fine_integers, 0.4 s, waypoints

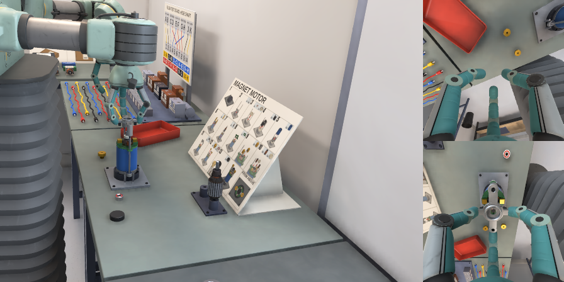R 393 -6 983, 1 -3 -100, -94 33 -2, 55, tips 0 -37 147, 31 18 147, -29 16 146. L 342 220 1001, 0 0 -100, 24 -97 0, 34, tips 0 25 146, 21 -13 147, -22 -12 147. Base. Camera 391 -1198 1378, 19 91 -36, 98 -18 8
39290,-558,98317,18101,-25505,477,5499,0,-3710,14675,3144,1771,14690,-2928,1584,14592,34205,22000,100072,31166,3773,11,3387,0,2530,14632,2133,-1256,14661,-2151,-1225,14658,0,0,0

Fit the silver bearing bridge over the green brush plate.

39256,-559,97614,18102,-25499,483,3982,0,-2872,14497,2232,940,14392,-2563,1238,14481,34208,22004,100070,31162,3773,12,3377,0,2539,14631,2184,-1268,14636,-2161,-1231,14653,-1,5,-1
